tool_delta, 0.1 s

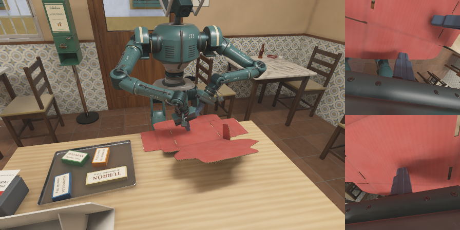R 86 591 804, 26 94 23, -93 31 -21, 0. L 144 565 924, -50 83 -24, -76 -55 -34, 0. Base. Camera 1474, 1 54 84, 100 -1 0

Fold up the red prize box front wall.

R501502509500500500500 L468489517486507491500 B500500500
